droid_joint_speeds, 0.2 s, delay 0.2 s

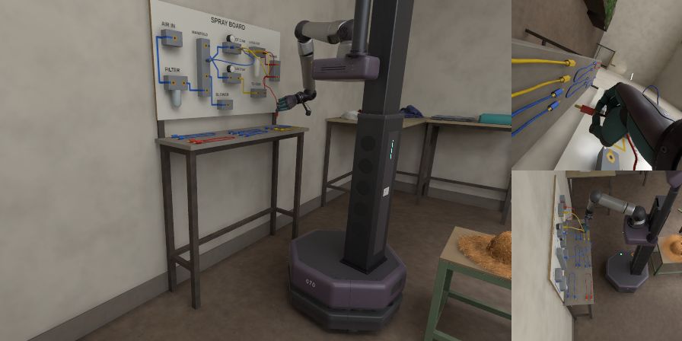R joints 16 80 -23 82 86 95 116, 539 -47 889, 75 57 -34, -62 78 -7, 0, tips 18 36 106, 19 53 107, 7 45 63, -10 42 56, -22 42 51. Torso joints 811. Base. Camera -670 1207 996, 71 -66 -25, -67 -74 2

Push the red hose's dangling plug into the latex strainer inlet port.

[-0.04, -0.25, -0.17, -0.02, -0.27, 0.03, -0.45, 1.00, 0.000, 0.000, 0.000, 0.000, 0.000, 0.000, 0.000, 0.000, 0.000, 0.000, 0.000, 0.000, 0.000, 0.000, 0.000, 0.000, 0.000, 0.000, 0.00]
